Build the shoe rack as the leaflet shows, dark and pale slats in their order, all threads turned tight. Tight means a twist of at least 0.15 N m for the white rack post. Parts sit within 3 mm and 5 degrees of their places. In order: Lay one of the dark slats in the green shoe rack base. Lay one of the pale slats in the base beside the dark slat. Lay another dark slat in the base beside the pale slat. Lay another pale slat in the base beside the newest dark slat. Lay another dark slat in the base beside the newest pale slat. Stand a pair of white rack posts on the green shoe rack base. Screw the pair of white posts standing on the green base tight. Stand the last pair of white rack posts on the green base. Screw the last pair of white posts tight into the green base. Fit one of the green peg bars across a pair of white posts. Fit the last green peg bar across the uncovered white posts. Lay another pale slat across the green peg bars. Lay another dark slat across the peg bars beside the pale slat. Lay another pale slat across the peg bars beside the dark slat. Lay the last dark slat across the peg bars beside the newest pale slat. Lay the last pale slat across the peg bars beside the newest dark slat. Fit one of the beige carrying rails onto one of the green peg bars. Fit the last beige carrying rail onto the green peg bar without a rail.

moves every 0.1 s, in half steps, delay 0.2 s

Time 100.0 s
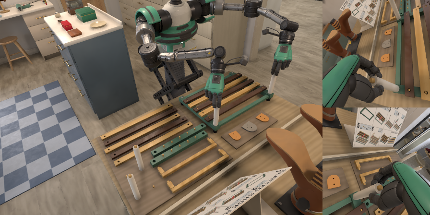C540 R546664440500600500459500409017t514530624i523561624m506561624r490543556l478542551e475624492 L629664493500600501550499586016t514470624i524440625m506437625r490458556l478458551e624616593

R497498501502532501500t504522493 L494498501500530500500t502486496i499506498m500508497
Rt504521493i499493498 Lt502485496
hold
Li499503499
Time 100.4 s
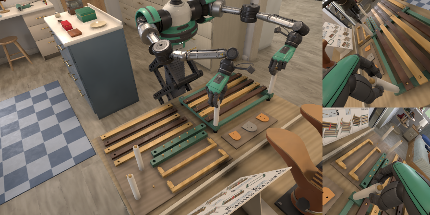C540 R546665439501600500424500436016t514530624i523561624m506562624r490543556l478542551e489623496 L628664493500600500583501556016t514471624i524441625m506438625r490457556l478458551e616617579

R499498502502482501500t502510497i500497499m500495498e481494492 L500498500501482498500t501492498i499501499m500504498
R499498502502450501500t499500500i500501500m500499500 L500498500501452498500t501500500i500499500m499500500e540494563
R499498502502428501500t500499500m500501500 L500498500501426498500t500501500m500499500
R499498502504416501500t500499500i500502500m500502500 L500500500500414500500t500502500i500499500m500499500
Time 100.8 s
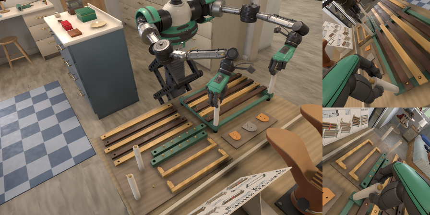C540 R546664439500600499427500432016t515530624i523561624m506562624r490543556l478542551e488623495 L628664493500600500580500560016t514471624i523442624m507438625r490457556l478458551e617617581

R499500502504408501500t500499500i500502500m500503500 L503500499498408499500t500502500i500498500m500498500e530476570
R499500502503408499500t500498500i500503500m500503500 L503500499498408499500t500503500i500497500m500498500
R498498503501410498500t500495500i500505500m500505500r500499504l501498502e418500496 L502500501497410498500t501504500i500491500m500494499r500502504l500500502
R501498503501412498500t500496500m500505500l500499503 L500500500498412499500t501503500i500490500l500501503
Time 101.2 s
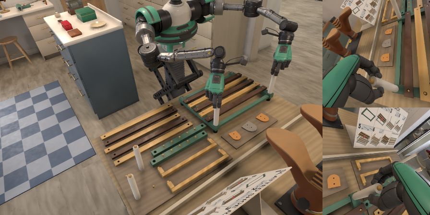C540 R546664439500600500478500402021t515527624i523564624m506564625r490543556l478542551e470624492 L628664493500600502532498595021t514473624i524439625m506435625r490457556l478458551e626614597

R501500503501414498500i500503501r501497504l501498506 L501498498498412499500i500491500m500497500r500502507l501503504e497484493
R499500502503412499500i500502501r500499505l500500504 L502498497498410499500i500497501r500500504l501502505
R498500499503406499500r500499505l500500502 L502498497498406499500i500501501r500500504l500500503
R498500499501402498500r500501503l500500502 L499498497500402500500l500500503
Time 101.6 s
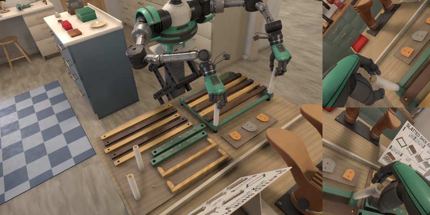C540 R546664440500600500542500409031t515523624i523569625m506570625r490541560l478540555e455624492 L629664493500600501468499595032t515477624i524429625m507429625r490459560l478460554e627608601

R498498499501400498500r500500502 L501498498501398498500r500500502
R500498500501400498500r500500502 L501498498501398498500e459496417
R502498501502400497500l501500501 L501498498501400498500r500501501l500500501
R502498501501404498500e580490496 L500500500501404498500e443498416
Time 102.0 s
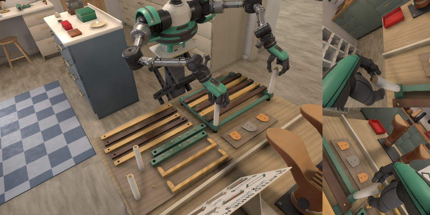C540 R545664440499600500591501459032t515523624i523570625m506570625r490540565l478540558e453626492 L629664492500600500413500550032t515477624i524430626m506430625r490459564l479461558e622607590

R500498500501418498500 L497500501501418498500r500501501
R500498500500430500500l500499501 L497496501500430500500
R499498502500442500500 L496500502502442501500
R501498503500468500500 L499500502502468501500
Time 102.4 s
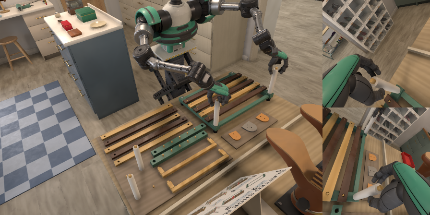C540 R546664440500600500596500527032t515523624i523570625m506570625r490540566l479540559e468625491 L629664492501600500401501483032t515477624i524430626m506430625r490460566l478461559e611607574

hold
hold
R497498501499500502500
R498498499
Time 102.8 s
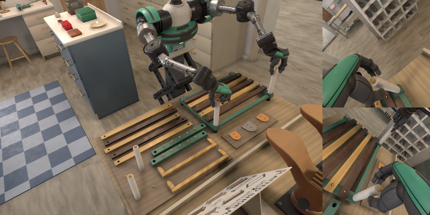C540 R546664440500600501586499551032t515523624i523570625m506570625r490540566l478539560e481621493 L629664492500600500409500458032t515477624i524430626m506430625r490460566l478461559e605609567

Rt500504500i500496500m500497500 Lt500498501i500505500m500504500
Rt500505500i500495500m500496500 L501500503t500492501i500506500m500505500
R499498502i500495500m500496500 Lt500496500i500506500m500505500
Rt500504500i500495500m500496500 Lt500494500i500505500m500505500
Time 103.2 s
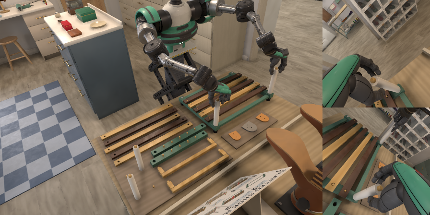C540 R546664440500600500586500551030t515524624i523569626m506569625r490540566l478539560e481620493 L629664492500600500409500458031t515477624i524431626m506430625r490460566l478461559e605609567

Rt500504500m500496500 Lt501497499i500502499m500501500
R500500500500502500500t501500500i500499500m500499500 Lt501489497i499504498m500503498r500500498l501500499
R500500500500510500500t501509498i500496499m500497499r500500499l501501499 L500500500500510500500t502481494i498508497m499506497r500500497l501500497
R500500500500534500500t502519494i499491497m500493497r500500497l501500497 L502500501500534500500t502477492i498510497m499509496e528482530
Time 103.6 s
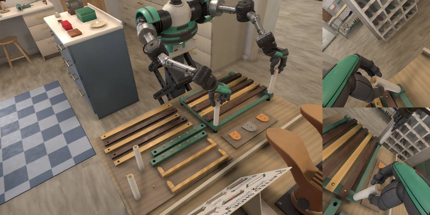C540 R545664440500600500586500551020t515528624i523562626m506564625r490540566l478539560e481620493 L629664492500600500409500458020t515472625i524437626m506436625r490460566l478461559e605609567

R502500501500556500500t502524492i498489496m500490496l501500497 L502498501500556500500t502476491i498512496r500500497l501500497
R502498501498572499500t502520493r500500497l501500497 L501500503500570500500r500500497
R502500501498586499500t503520493i498489496m499490496r500500497l501500497e405510499 L502500501499586502500t502478492i499511496l500500498
R502500501500594500500t503519494i499490497r500500497 L502500501501596503500t502479492r500500497l500500498
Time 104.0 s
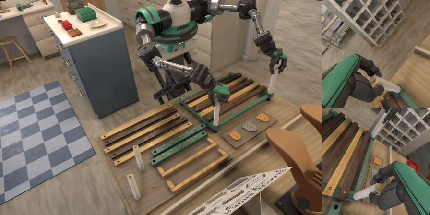C540 R545664440499600501595501530016t515531624i524561625m506563625r490540564l479539557e470624492 L629664492500600500402500480016t515469624i523438625m505438624r491460563l479461556e610606573

R502500501500596500500t502518494m500491497r500500497l500500498 L502500501502598501500t501480493i499510497m500507497l500500498
R501500498500596500500t502516495i499491497m500492497r500500497l500500498 L502500501500598500500t501481493i498509497m500506497r499499497l500499498e540504577
R501500498500598500500t502515495i498492497l500501498 L500502500499598502500t500482494m500506498
R501502498500598500500t502513496i498493498m499493497r500501498 L500502500501598503500t500483494i498508497l500499499
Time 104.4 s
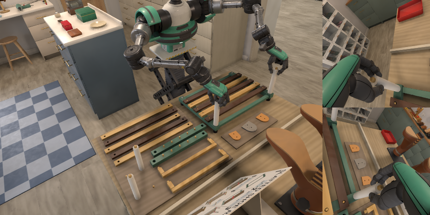C540 R546664440499600500593501464016t515531624i524561625m506563625r490540560l479539554e453625492 L629664492500600501411500545015t516469624i524438625m505438624r491460559l479461554e621605588

R501500498500594500500l500501499 L499500502499594502500r500499499l500499499e516512544
R499500497499590502500r500501498l500501499 L499502502499590502500
R498500499499588502500r499501499e557492497 L500500500499588502500t500483494i499509497r500499499l500499499
R498500499499588502500 L498500499501588503500t500482494i499510497m501507497r500499499
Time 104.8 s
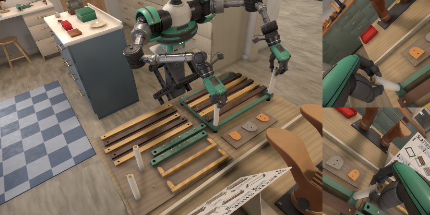C540 R546664440500600501547501412016t515531624i524561625m506563625r490540558l479540552e454624492 L629664493501600501462499593016t515468624i523438625m505437624r490459557l478459552e627608600

R497500498499590502500m500494498r500501499l500501499 L497500501501590503500t500481493
R497500498500592500500 L497500501499594502500r500498499
R497500501500590500500t500513496r500502499 L496498499499592502500t501482494
R497500501499584502500e586492519 L496498499500584500500i498509497
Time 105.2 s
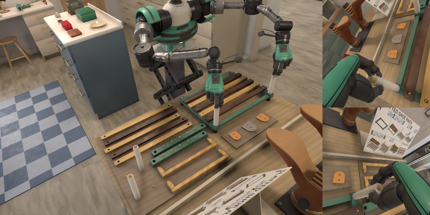C540 R546664440500600500483500401016t516531624i524561625m505563624r490541557l478541551e469623491 L629664493500600501526499596016t514469624i524438625m506437624r490458556l478458551e626613598

R496498502499574502500 L494498501500576500500
R496498502499548502500 L494496501500550500500
hold
Li498507498m500506498
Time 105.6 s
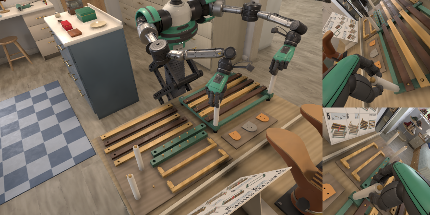C540 R546664440500600500428500430016t515531624i524561625m506563625r490543556l478542551e487622495 L629664493500600500578500562016t514469624i524439624m506437624r490457556l478458551e618617582

Rt501512497
R499498502500498500500t501510497i499494498m500495498 Lt502485495i499506498m500505498
R499498502501474498500t500504499i500498499m500498499 L497498501501476498500t501494498i500503499m500502499
R499498502501444498500t500499500i500501500m500501500 L497498501499444497500t500501500i501500500m500500499e550494577
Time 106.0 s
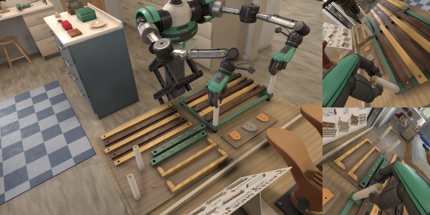C540 R546664440500600500423500436016t515531624i524561625m506563625r490543556l478542551e489622496 L629664493499600500583501556016t513469624i524439625m506437624r490457556l478458551e615617578

R499498502500424500500i500501500m500501500 L499498502499424497500i500498500m500499500
R499500502500414500500t500499500i500502500m500502500 L501498503499412497500t501501500i500498500m500498500
R499500502501410498500t500498500i500502500m500502500e406498486 L502500501498406499500t501502500i500497500m500498500
R499500502501410498500t500496500i500505500m500505500 L501500498498408499500t500505500i500495500m500496500
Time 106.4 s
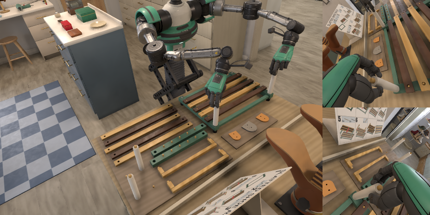C540 R545664440500600500450500414019t515529624i524562625m506564625r490543556l478542551e479623493 L628664493500600501560499580019t513471624i524438625m506435624r490457556l478458551e623616590

R500500500501412498500t500495500i500507500r500499502l500499501 L500500500498412499500t501505500i499494500m500495500r500501502l500501501
R500500500501412498500r500498506l500498505 L500498500498414499500m500496501r500502506l501502505
R500498500501412498500m501502500r500499504l500498504 L501498498498414499500i500497501m500499501r500502504l500501504
R500498500501410498500r500497504l501499506e456498504 L501498498498410499500r500502506l500501503
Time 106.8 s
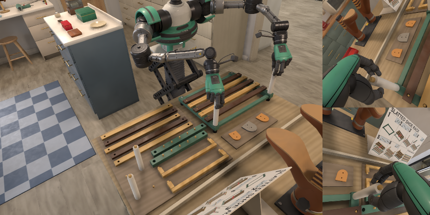C540 R546664440499600500514500401028t515525624i524568625m506569625r490543556l478542551e461623491 L629664493500600501496499600028t513475624i524433625m506431624r490457556l478459551e627610601

R498498499503406499500r500498504 L501500498500404500500r500501505l501502503
R498498499502404497500l501500504 L501498498501400498500l501501503
R499498497502404497500l500500502 L501498498501400498500t501500501
R499498497501404498500r500500502 L501498498499402497500r500500501l500500501
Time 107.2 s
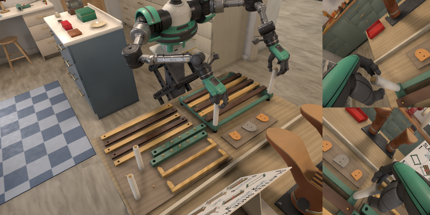C540 R545664440498600500573501432032t515523624i524571625m506571625r490539563l479539558e451623492 L629664493500600500435500576032t514477624i524430626m506430625r490460564l478461556e625606597

R501498498501402498500r500501501 L501500498501402498500l500500501
R502498501501406498500r500501501 L500500500503406499500l500500501e442498418
R500498500501420498500 L497500501501420498500
R498498499500430500500 L497498501501430498500
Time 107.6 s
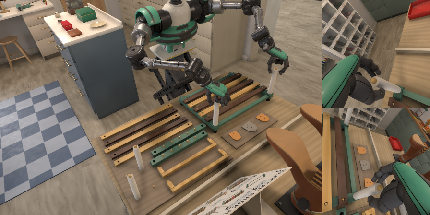C540 R545664440499600500600501498032t515523624i524571625m507571625r490540565l478539559e459625492 L629664492500600499401500513032t515477625i524430626m506430625r490460566l479462558e617607581

R500496500498444499500 L498498503500444500500
R501498503498470499500 L498500503500470500500
L499500502
hold
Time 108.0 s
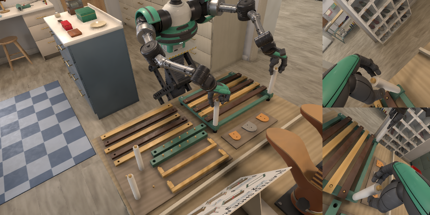C540 R545664440500600501587499548032t515523624i524571625m507571625r490540566l478539559e479621492 L629664492501600500408500461032t515477625i524430626m506430625r490460566l479461559e606609568

hold
hold
Rt500501500i500498500m500499500 Lt500497500i500503500m500501500
R501500503t500504500i500495500m500496500 Lt500494500i500506500m500505500
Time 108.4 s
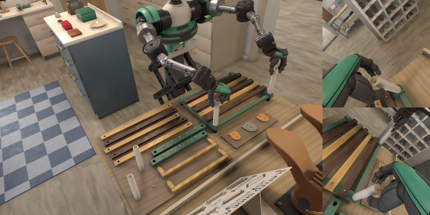C540 R545664440500600500586500552032t515523624i524571625m507571625r490540566l478539559e480620493 L629664492501600500409501458032t515477625i524430626m506430625r490460566l479461559e605609567

Ri500495500 Lt500494500i500506500
Rt500504500i500494500m500496500 Lt500494500i500506500m500505500
Rt500504500i500495500m500496500 Lt500499499i500501499m500502500
R500498500500506500500m500496500 L502498501500506500500t500493498i499503499m500502499
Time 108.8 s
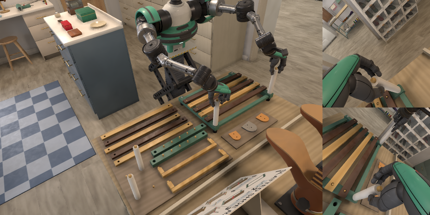C540 R545664440500600500586500552025t515526624i524566625m507567625r490540566l478539559e480621493 L629664492501600500409501458022t515472625i524436626m506434625r490460566l479461559e605609567

R502500501500530500500i499498499m500499499 L502500501502530501500t501487496i499505498m500504498r500500497l501499498
R502500501500556500500t501512497i499495498m500496498r500500498l501500498e413522490 L502500501502556501500t501488497e547482545
R501500503500572500500t502521493i498491497m499493497r500500497 L501498503499572502500t501484495i499506498m499505498r500500497l501499497
R501498503500584500500t502518494r500500497l501500497 L503498502499584502500t501481494i499507498m499506498r500500497
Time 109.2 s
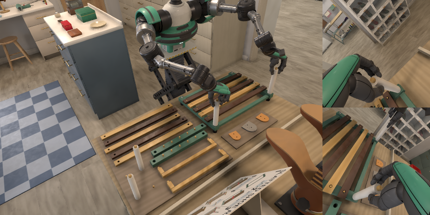C540 R545664440500600500593500538020t515528624i524562625m506564624r490540566l478539559e475623492 L629664492500600501404501472017t516470624i524438625m506437624r490460564l479461558e607608569

R503498502500594500500i499491497m500493498r500500497 L503500502501594503500t501480493i498509497m500507497l500500498e553488579
R504498501500596500500t503518494i499489496m500492497r500500497l500500498 L503500502502598501500t501478492i498510497m500508497r500500497l500500498
R503498499500596500500t504520493i498488496m500491496r500500497l500500498e462484503 L503500502500598500500m500507497l500500498
R502500501500598500500t504521493i498489497r500500497l500500498 L502500501499598502500t500479492i499509497r500499497l500499498
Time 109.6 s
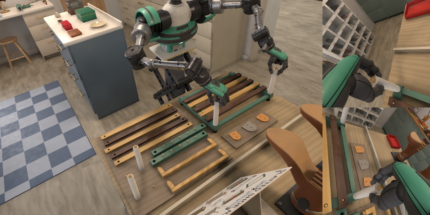C540 R545664440499600500597501475016t514531624i524561625m506563624r490540562l479539556e456625492 L628664492500600501406500535016t516469624i523439625m506438624r490460561l479460555e618605583

R502500501500598500500t504520493i498490497m499491497l500501498 L502500501501598503500t500480493l500499498
R503500499500596500500t504519494m499492497r500501498l500501498 L502500501499596502500t499481493m500506497r499499498l500499498
R501500498500592500500t504517495i498491497l500501498 L502500501499592502500t499482494i498508498m500506498r499499498e511518531
R501498498499588502500t504516495i498492497m500493497r499501498l500501498 L502500501499588502500t499483494i498507498l500499499
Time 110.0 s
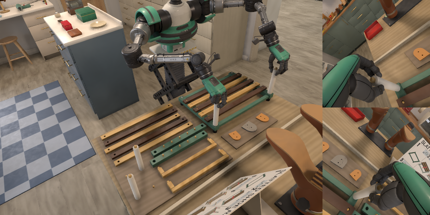C540 R545664440500600500556500417016t514531624i524560625m506562624r491540559l479540553e452623492 L628664492500600501453499588015t516469624i524439625m506437624r491459558l479459552e626607597

R501498498499588502500t504515496m500494498e569492498 L502500501499588502500r500499499
R500498500501590503500t504514496i498493498r500501499l500501499 L502500501499590502500t500484495m500506498r500498499
R500498500501594503500m500495498r500502499 L500498500501592503500
R500498500501592503500t503514496 L500498500501592503500t499485495
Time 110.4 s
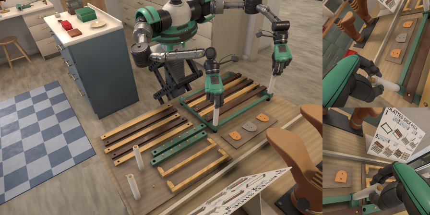C540 R545664440501600500494500400016t514530624i524560625m506562624r490541557l478541551e463622491 L629664493501600501517499599016t516468624i523438625m506437624r490458556l478458551e627612600

R500498500501584503500 L500498500499584502500
R499498502500576500500t503513497e582490521 L500498500500576500500
R499498502500554500500i499494498m500496498 L497496501500554500500
R499498502502524501500 L497496501
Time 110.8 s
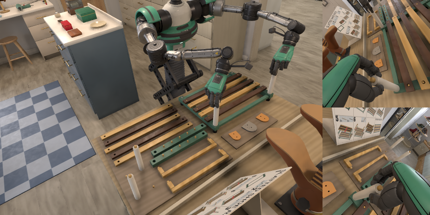C540 R545664439500600500435500424016t514530624i523560625m506562624r490543556l478542551e481622493 L629664493500600500572500569016t515468624i523438625m506437624r490457556l478458551e621617587

Rt504512497
hold
Rt503510497i499495498m500496499
Rt503507498i499496499m500498499
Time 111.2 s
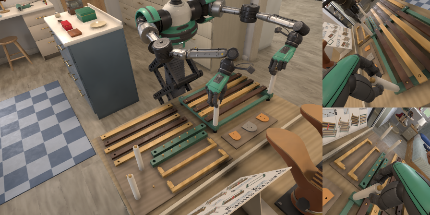C540 R545664440500600500423500436017t514530624i524561625m506563624r490543556l478542551e489621495 L629664493500600500583500556016t515469624i523438625m506437624r490457556l478458551e616617579

Rm500497499
Rt503508498 L497494501500502500500
Rt502509498i499494498m500496499
L497494501500500500500
hold
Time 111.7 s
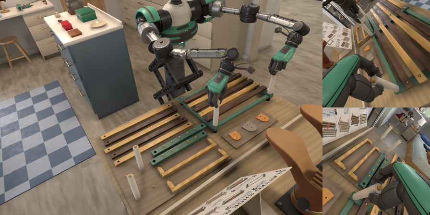C540 R545664440500600500423500436017t515530624i523561626m506563624r490543556l478542551e489621495 L629664493500600500583500555016t515469624i523438625m506437624r490457556l478458551e615617578

Ri499495498
R499498502500492500500t501506499i500497499m500497499 L497494501500490500500t500490497i499505498m500504498
R501498503500462500500t500501500i500499500m500499500 L497496501500462500500t500498500i500501500m500501500e535496552
R501498503500436500500t500499500i500501500m500501500 L499496502500436500500t500501500i500499500m500499500
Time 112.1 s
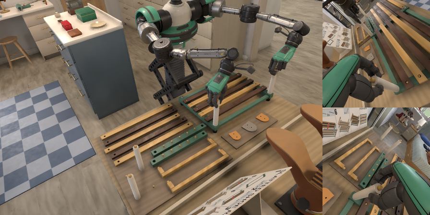C540 R545664440500600500424500435017t515530624i524561625m506563625r490543556l478542551e489621495 L629664493500600500583500556016t515469624i523439625m506437624r490457556l478458551e615617578

R499498504501420498500t500498500m500501500 L501496503498420499500i500498500m500498500
R499500502501412498500t500498500i500502500m500502500 L502500501498412499500t501501500i500498500m500498500
R499500502501408498500t500497500i500502500m500502500e410500488 L500500500500408500500t501502500i500497500m500498500e522470560
R499500502501410498500t500495500i500507500m500506500r500499502l500499501 L498500499500410500500t501505500i500494500m500495500r500501502l500501501
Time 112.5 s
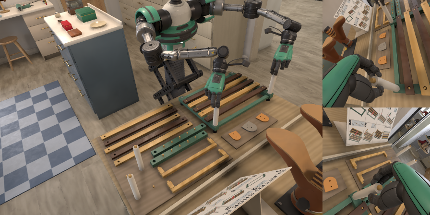C540 R545664440500600500463500407021t516528624i524563626m506565625r490543556l478542551e476622492 L629663493501600500546499589020t514471624i524437625m506434625r490457556l478458551e624616592

R499500502501414498500r500497503l501498505 L497500501498412499500t500505500i500493500r500504503l500500503
R500500500501414498500m500503500r500498506l500499503 L497500501498412499500i500496500m500498500r500501505l500501503
R498500499501414498500r500499504l501498503 L500500500500412500500r500501503l501502506e494488487
R498498499501410498500l501498503 L501500498500408500500r500499505
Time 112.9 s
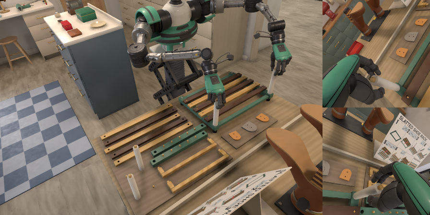C540 R546664440500600500529500404031t516523624i524570626m506570625r490541559l478540554e459622491 L628663493501600501482499598031t515475624i524430625m506430625r490459558l478459553e627609601

R498498499501404498500r500500502 L502500497498402499500l500500503
R498500499501404498500t499500500r500500502l500500502 L502498497499400497500r500499503l500500502
R498500496501406498500r500500502l500500502 L501498498501402498500r500500502e464494423
R499500497503404499500r500500502 L500498500501402498500
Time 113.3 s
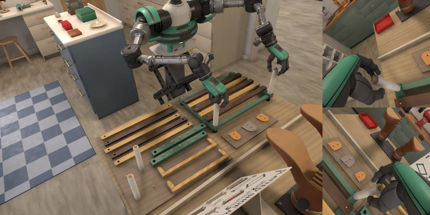C540 R545664440499600500584501445032t516523624i524570626m506570625r490540563l479538557e451623492 L629664493500600500423500564032t515476624i524429625m506430625r490459564l478460558e625607595

R500498500503402499500r500500502e573498496 L500500500501402498500r500501501e446498416
R501496503501410498500r500500502l500501501 L497500501502410501500r500501501
R500498500498422499500 L497498501502420501500
R500500500498432499500 L496500502503432499500
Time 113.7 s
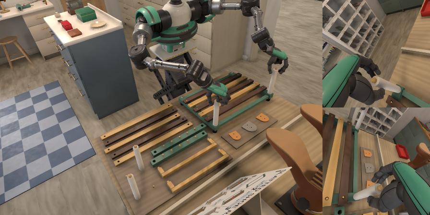C540 R545664440499600501599500513032t515523624i524570626m506570625r490540565l479538559e460625491 L629664492501600499400501498032t515476624i524429625m506430625r490459565l478461559e616606579

R499498502500456500500 L496500502501458498500
L499498502500484500500e484496484
hold
hold
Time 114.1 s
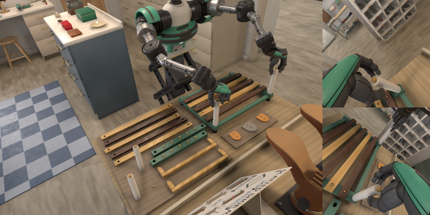C540 R545664440500600501586499551032t515523624i524570626m506570625r490540566l478539560e479621492 L628664492500600500409500458032t515476624i524429625m506430625r490460566l478461559e605609568

hold
hold
L503502499
R500500500 L503502499
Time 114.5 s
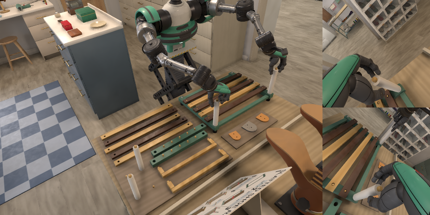C540 R545664440500600500586500551032t515523624i524570626m506570625r490540566l478539560e480620493 L628664492500600500409500458032t515476624i524429625m506430625r490460566l478461559e605608567

R500500500 L502502501
hold
hold
Rt500501500i500498500m500499500 Lt500499500
R502498501t500505500i500494500m500495500 Lt500495500i500504500m500504500
